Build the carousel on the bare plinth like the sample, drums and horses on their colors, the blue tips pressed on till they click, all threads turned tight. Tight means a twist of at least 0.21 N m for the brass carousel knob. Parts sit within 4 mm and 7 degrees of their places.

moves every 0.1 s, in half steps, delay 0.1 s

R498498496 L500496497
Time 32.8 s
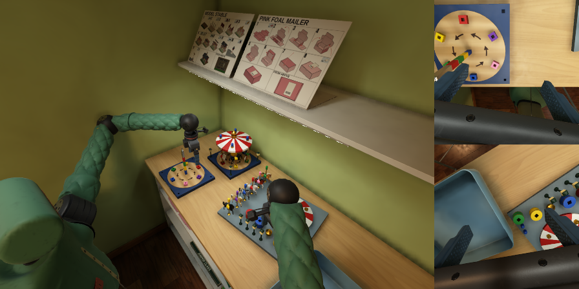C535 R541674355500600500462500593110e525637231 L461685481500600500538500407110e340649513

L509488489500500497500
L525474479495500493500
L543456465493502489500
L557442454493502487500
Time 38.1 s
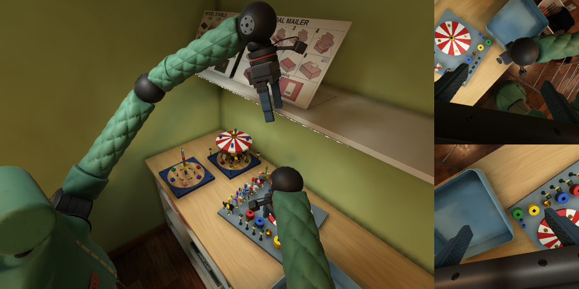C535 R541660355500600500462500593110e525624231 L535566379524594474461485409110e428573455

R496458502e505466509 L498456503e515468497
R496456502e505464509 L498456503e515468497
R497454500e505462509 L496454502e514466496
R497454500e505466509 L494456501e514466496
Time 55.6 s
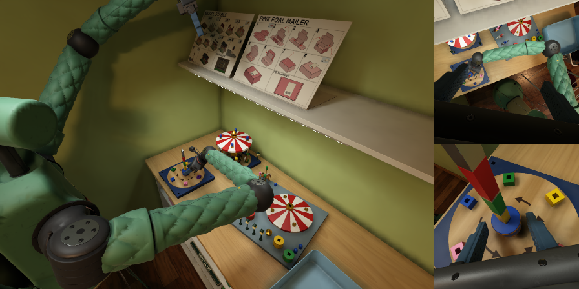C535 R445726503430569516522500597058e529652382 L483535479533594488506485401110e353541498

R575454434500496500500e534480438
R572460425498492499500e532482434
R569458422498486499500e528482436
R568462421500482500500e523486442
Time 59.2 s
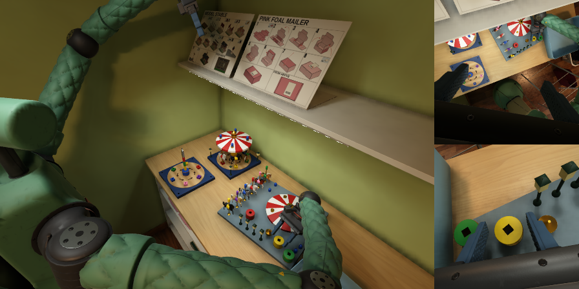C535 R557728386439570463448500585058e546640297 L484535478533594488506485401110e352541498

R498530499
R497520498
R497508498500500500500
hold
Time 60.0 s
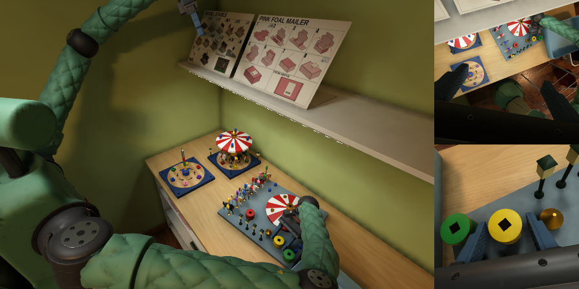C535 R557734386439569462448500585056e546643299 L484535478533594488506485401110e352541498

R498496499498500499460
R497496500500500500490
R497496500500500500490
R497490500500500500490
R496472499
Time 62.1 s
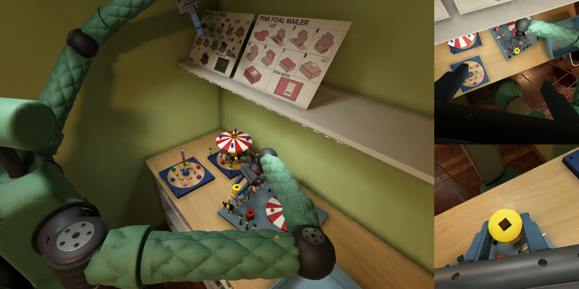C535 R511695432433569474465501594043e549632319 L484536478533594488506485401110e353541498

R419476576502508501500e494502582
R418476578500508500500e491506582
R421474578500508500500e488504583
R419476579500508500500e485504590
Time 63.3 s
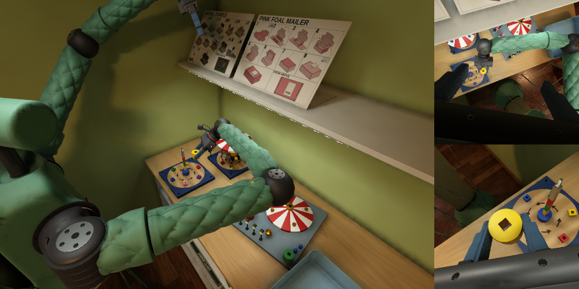C535 R458680486429569486482501598043e536628374 L484535478533594488506485401110e353541498

R418476578503508500500e455496589
R423478574501508498500
R433486565500508500500
R456506539
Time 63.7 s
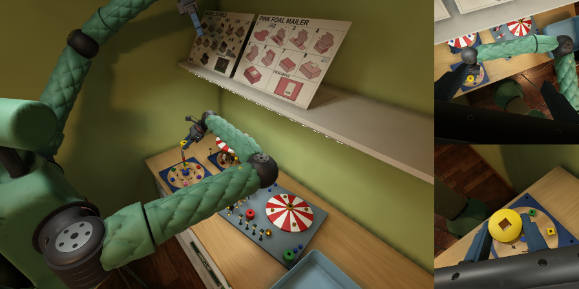C535 R441676502429570490487501599043e527626390 L483535479533594488506485401110e353541497

R482522514
R494514501
hold
R502496497
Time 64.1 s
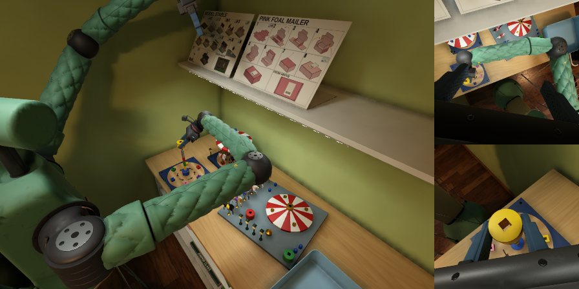C535 R439680504428569491488501599043e526628392 L483536479533594488506485401110e353541497

hold
hold
hold
R501498496
hold
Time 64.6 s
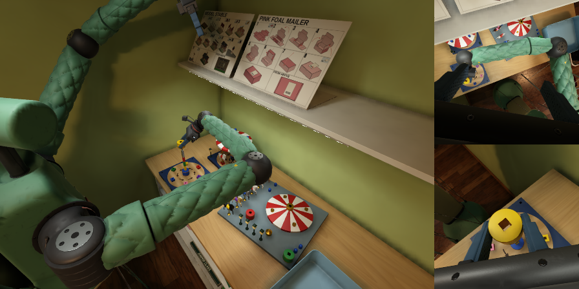C535 R439680504429569491488501599043e526628392 L483535479533594488506485401110e353541497

hold
hold
hold
R497508498
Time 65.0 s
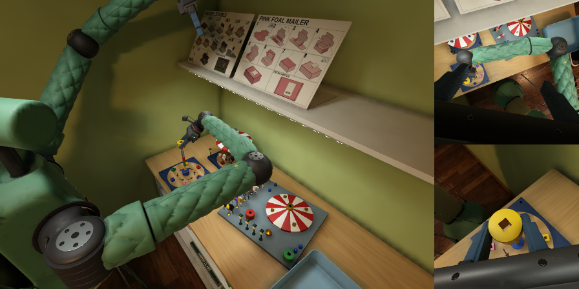C535 R440680504429569491488501599043e526628392 L483536478533594488506485401110e353541497

R497520498
R498528499
R498528499e491520511
R500520497
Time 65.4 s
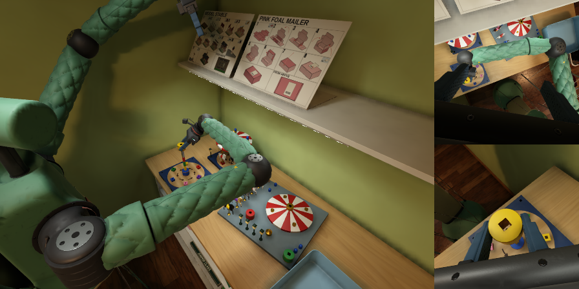C535 R439685504429569491488501599043e526631392 L483535479533594488506485401110e353541497

R500518497501502498500
R498534499
R498554499
R498570499
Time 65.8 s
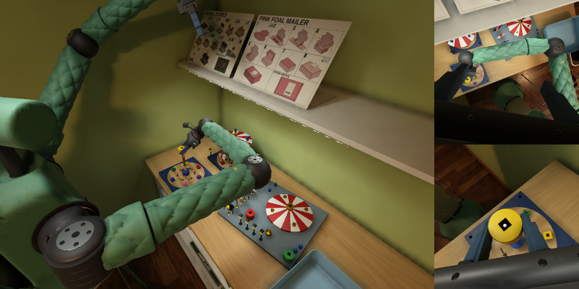C535 R440693504429570492489500599043e525635393 L483535478533594488506485401110e353541498

R497584500e484556513
R497586500e481556518
R497584500e480554515
R496580499e479554517
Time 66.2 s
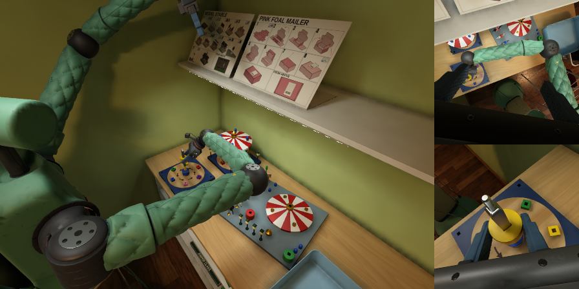C535 R440710504429570491489501599043e524642393 L484536478533594488506485401110e353541498

R496566499e482544514
R497548500
R497524500500500500500
R497508500
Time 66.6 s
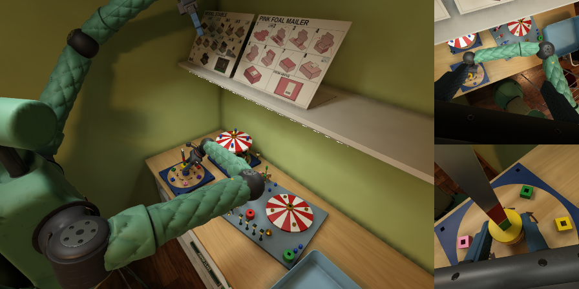C535 R440724504429569491488500599043e522651394 L484535478533594488506485401110e353541498

hold
hold
R498496499
hold
hold
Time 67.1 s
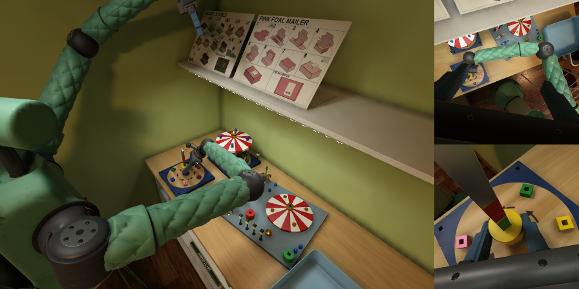C535 R440724504429569491489500599043e522651394 L483535478533594488506485401110e353541498

hold
R500496497
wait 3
R500496497500500500515
hold
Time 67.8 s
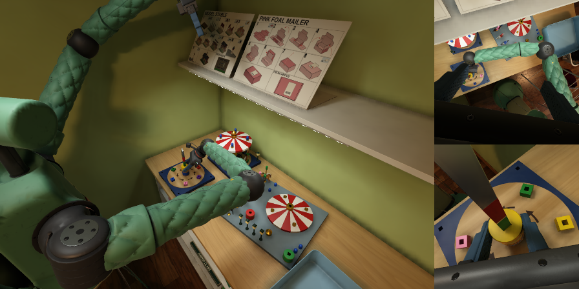C535 R440724504429569491489501599051e522651394 L483536479533594488506485401110e353541498

hold
hold
R501494498
R514478501
R529460502
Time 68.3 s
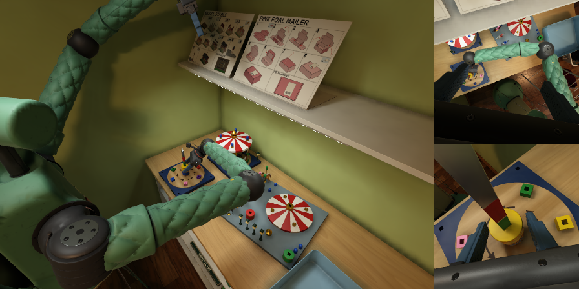C535 R441722504429569491489501599058e522650394 L483536479533594488506485401110e353541498

R545438498500498500500
R558428485500494500500
R570444456500490500500e525476469
R576472427500486500500e533488449
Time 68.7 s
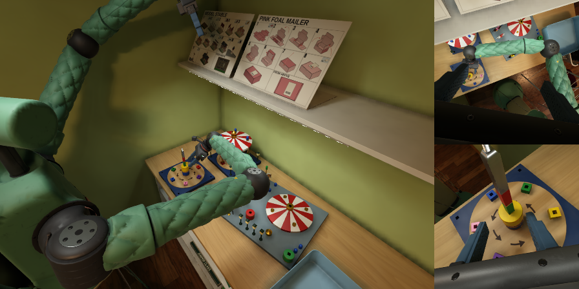C535 R451711502429570489486501599058e525645391 L483536479533594488506485401110e353541498

R578484411500484500500e536494439
R575488412500484500500e532498441
R575488412500484500500e530496440
R575488412500484500500e527498440
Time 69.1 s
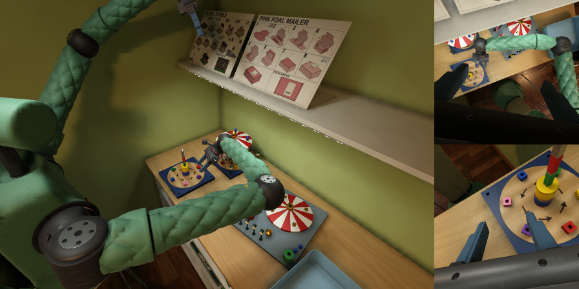C535 R468708484431570482475500597058e534641376 L484535478533594488506485401110e353541498

R575488412500484500500e524498440
R573488415500484500500e521498445
R576488414498486499500e519496444
R574490413498486499500e518494442
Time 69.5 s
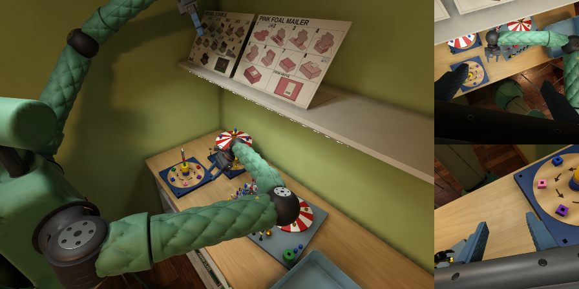C535 R487705463433570474463500593058e543638355 L484536478533594488506485401110e353541498

R574490413500484500500e515492446
R573490415499484502500e513496449
R571488413497484500500e510496452
R572490412498484499500e509494446
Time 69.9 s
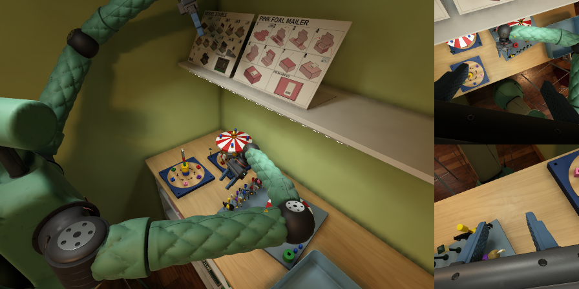C535 R502704447436569467454500589058e546636343 L484536478533594488506485401110e353541498

R572490412498484499500e508494445
R572492412500484500500e506496451
R571494411500484500500e504496450
R566500410498486499500e503500451
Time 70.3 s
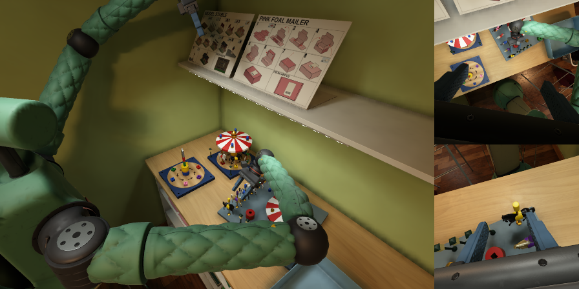C535 R518703428440570460444499583058e548633328 L484535478533594488506485401110e353541498

R568510408498484499500e501504447
R567514413500484500500e499508456
R567520413498484499500e498508460
R566526414498486499500e497508462
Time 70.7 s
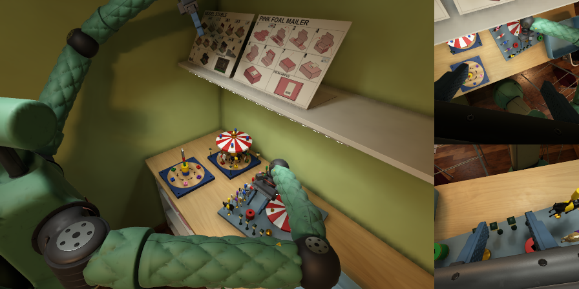C535 R535706405446569453434500575058e548632310 L484535478533594488506485401110e352541498

R568528414500486500500e497508465
R568528414500484500500e496508466
R568530414500484497500e497510472
R566528417500486497500e497506478
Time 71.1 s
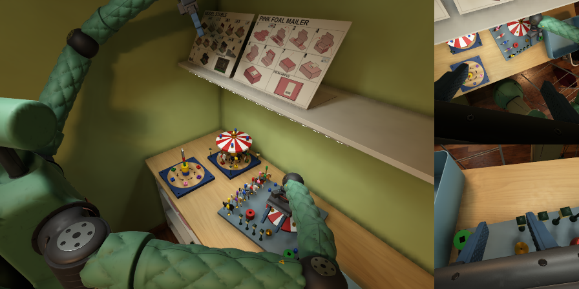C535 R549712389450569448427499569058e548633301 L484535478533594488506485401110e352541498

R567530415498488499500
R562530422500490500500
R542538444
R522540469
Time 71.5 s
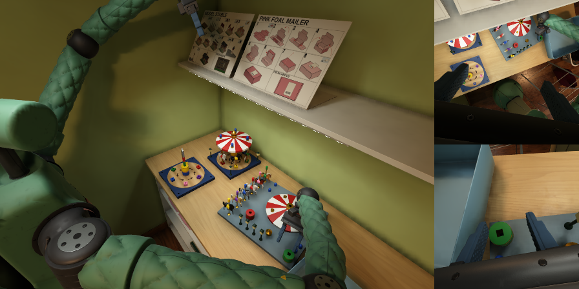C535 R563720372455569444422500563058e546634292 L484535478533594488506485401110e353542498

R507524488
hold
hold
hold
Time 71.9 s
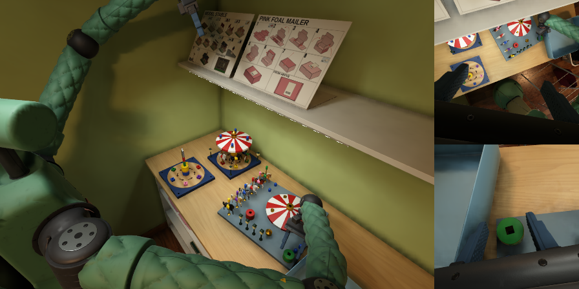C535 R565725369455569444422500562058e546636291 L484536478533594488506485401110e353542498

hold
hold
R496496502
hold
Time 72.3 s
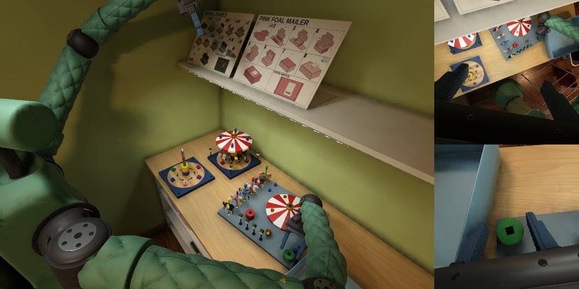C535 R565725369455569444422500562058e546636291 L484535478533594488506485401110e353542498

hold
hold
hold
R496498499
R496508499
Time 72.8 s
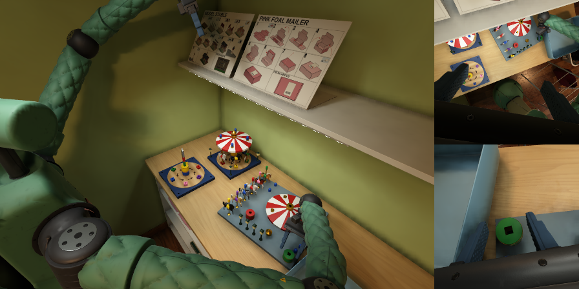C535 R565725370455569444422500562058e546636291 L484535478533594488506485401110e353542498

R497520500
R498530499
R497534498
R497526500e503512528
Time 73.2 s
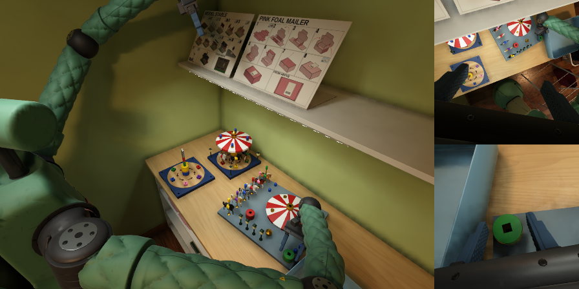C535 R565731369455569444422500562058e546639293 L484536478533594488506485401110e353542498

R497516500
R497506500
hold
hold
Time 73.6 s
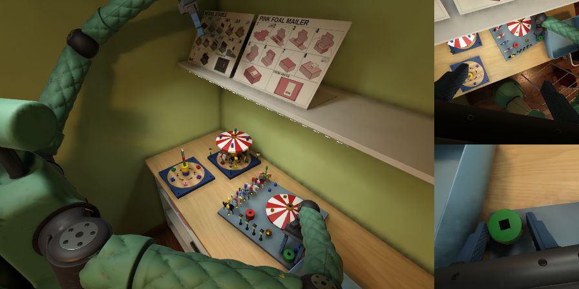C535 R565734370455569444422500562058e546639294 L484535478533594488506485401110e352542498

R497496498500498500460
R497496500500498500460
R497496500498500499460
R497496500500500497490
R497494498501500498490
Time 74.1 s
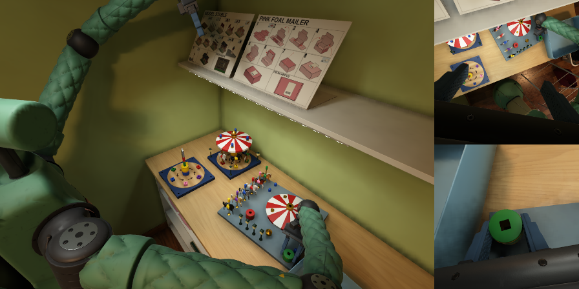C535 R565734370456569443421500562043e546639294 L484536478533594488506485401110e353542498

R496478499500500500490
R496458502500502500500
R487430513500504500500
R473410524500504500500
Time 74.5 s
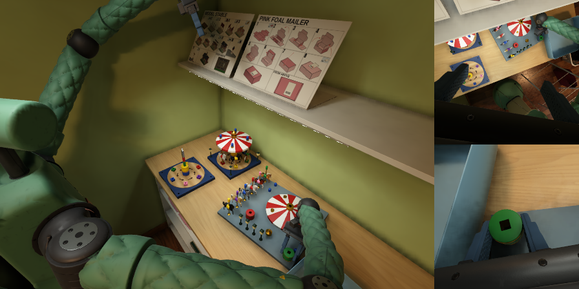C535 R565730370456570444422500562043e546638293 L484536478533594488506485401110e353542498

R455410544500506500500e505476519
R443426559499506502500e507482536
R430446572499506502500e509496553
R425464578499506502500e510498564
